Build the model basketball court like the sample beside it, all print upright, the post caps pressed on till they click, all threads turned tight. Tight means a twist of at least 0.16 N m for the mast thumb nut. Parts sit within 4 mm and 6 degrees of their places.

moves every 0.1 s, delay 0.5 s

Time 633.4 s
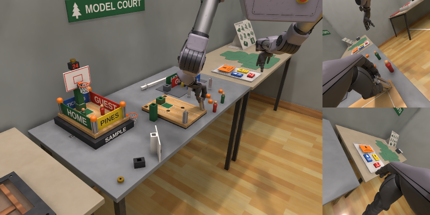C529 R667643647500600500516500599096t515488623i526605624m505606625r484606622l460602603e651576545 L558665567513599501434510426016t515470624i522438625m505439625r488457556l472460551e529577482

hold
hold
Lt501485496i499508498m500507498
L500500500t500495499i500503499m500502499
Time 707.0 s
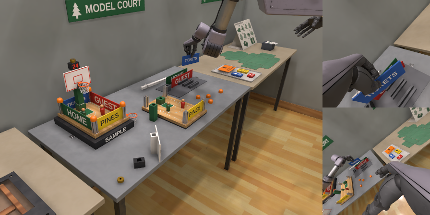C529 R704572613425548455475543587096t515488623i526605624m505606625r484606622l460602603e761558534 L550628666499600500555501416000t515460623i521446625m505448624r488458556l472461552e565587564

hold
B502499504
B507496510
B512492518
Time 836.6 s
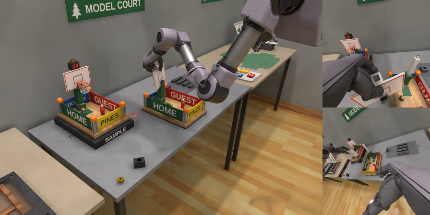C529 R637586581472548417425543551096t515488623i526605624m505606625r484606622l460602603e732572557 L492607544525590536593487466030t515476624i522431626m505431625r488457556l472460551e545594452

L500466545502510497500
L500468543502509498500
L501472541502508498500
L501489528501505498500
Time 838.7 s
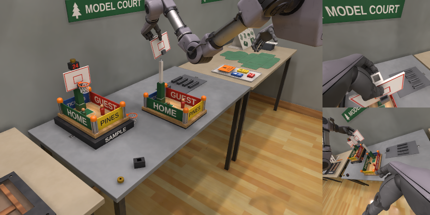C529 R637586581472548417425543551096t515488623i526605624m505606625r484606622l460602603e732572557 L492583587544585530577482438030t515476625i522431626m505431625r488457556l472460551e540576504

L499506500
L500503500
L501502500
L503501500
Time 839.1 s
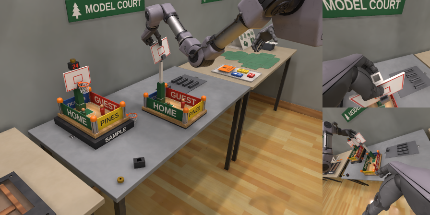C529 R637586581472548417425543551096t515488623i526605624m505606625r484606622l460602603e732572557 L492590587544584531577483438030t515476625i522431626m505431625r488457556l472460551e541579502

L505500501
L505500501
L505500501
L505501500500500502500
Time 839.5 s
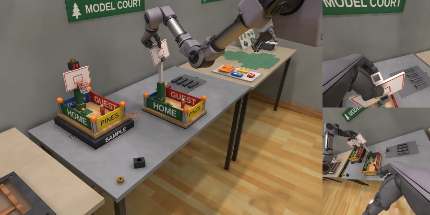C529 R637586581472548417425543551096t515488623i526605624m505606625r484606622l460602603e732572557 L492593587544584532577483438030t515476625i522431626m505431625r488457556l472460551e541580501

L505501500500500504500
L507502501499500508500
L508502501499500510500
L506501501499500507500
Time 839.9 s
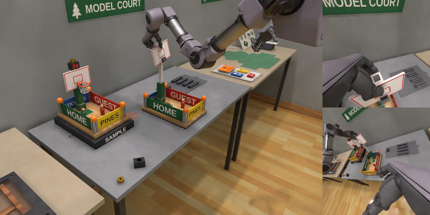C529 R637586581472548417425543551096t515488623i526605624m505606625r484606622l460602603e732572557 L493593587543584532577483439030t515476625i522431626m505431625r488457556l472460551e542580501

L502501500
hold
hold
L502502500500500503500
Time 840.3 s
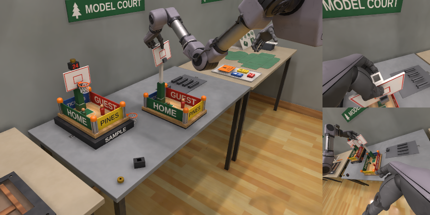C529 R637586581472548417425543551096t515488623i526605624m505606625r484606622l460602603e732572557 L495594587538587531578488439030t515476625i522431626m505431625r488457556l472460551e546582502

L504504501500500506500
L507512501499500508500
L507520501499500509500
L505530501499500506500
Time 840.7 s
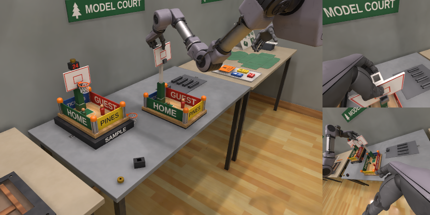C529 R637586581472548417425543551096t515488623i526605624m505606625r484606622l460602603e732572557 L497594588532590530579492439030t515476625i522431626m505431625r488457556l472460551e550584502

L502536500
L500539500
L499538500
L500536500t501482495i499510497
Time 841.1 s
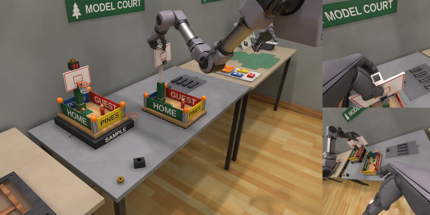C529 R637586581472548417425543551096t515488623i526605624m505606625r484606622l460602603e732572557 L498597588526592530579498439030t516476625i522431626m505431625r488457556l472460551e554586502

L500531500
L500522500
L500513500
L500505500
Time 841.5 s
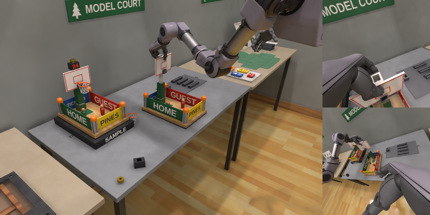C529 R637586581472548417425543551096t515488623i526605624m505606625r484606622l460602603e732572557 L499611588521594529579501439030t516476625i522431626m505431625r488457556l472460551e559589500

hold
hold
Lt501491498i500505499m500504499
L500499500t500500501i500501500m500501500
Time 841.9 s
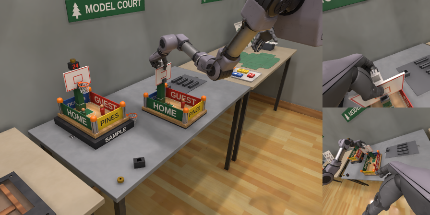C529 R637586581472548417425543551096t515488623i526605624m505606625r484606622l460602603e732572557 L499624588521594529579501439030t515476624i522431625m505431625r488457556l472460551e560591497

Lt500501500i500499500m500499500
Li500499500
Lt500500499i500499500m500499500
L500498500i500499500m500499500
L500491500t500505500i500495500m500495500
L500481500t500508500i501492500m500492500r500502505l500501504
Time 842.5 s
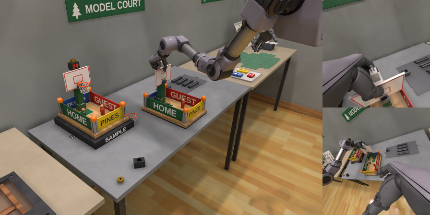C529 R637586581472548417425543551096t515488623i526605624m505606625r484606622l460602603e732572557 L499625588521594529579501439031t515477625i522431625m505431625r488457556l472460551e560591497

L500467500t500506500i501494500r500501505l501503505
L499457498t500499500i500500499m500500499r500501505l501502506
L497462487499497500500t500501500i500499500m500499500r500501506l500501504
L495480473498495500500t500504500i500496500m500496500l500500503
L494502459497493500500t500509500i501491500m500491500r500501504l500500502
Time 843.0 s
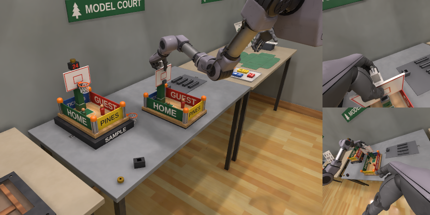C529 R637586581472548417425543551096t515488623i526605624m505606625r484606622l460602603e732572557 L499624588521594529579501439036t515479624i523428626m505428626r488457556l472460551e560591497

L491517453496491501500i501492500
L491524450495490501500
L491524451496491500500
L490524450496491500500
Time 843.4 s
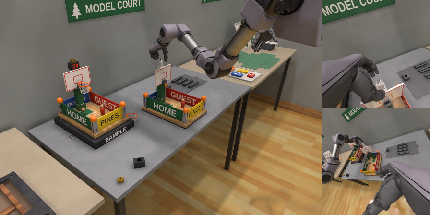C529 R637586581472548417425543551096t515488623i526605624m505606625r484606622l460602603e732572557 L498609586520594529580502440044t515483624i523424625m505423625r489459562l473462557e559590499

L491524451496490501500
L491524451496490501500
L491525450495490501500
L490524450495491501500
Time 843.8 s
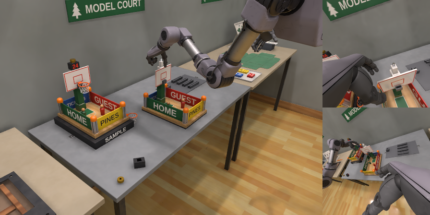C529 R637586581472548417425543551096t515488623i526605624m505606625r484606622l460602603e732572557 L495613567515595526587500451062t515491624i524415625m505415625r489460566l473462559e559596484

L491524450496491501500
L491523451496490500500
L491524451496490500500
L491524451496491501500
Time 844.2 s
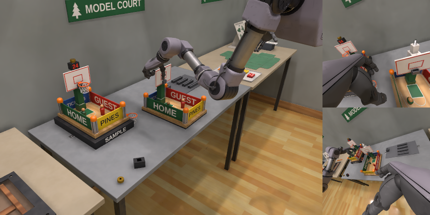C529 R637586581472548417425543551096t515488623i526605624m505606625r484606622l460602603e732572557 L492623546511597523593498463062t515492624i524414625m505414625r489460566l473462559e559600465

L491524450496491501500
L491524451496490501500
L491524452496490501500
L491524451495490501500
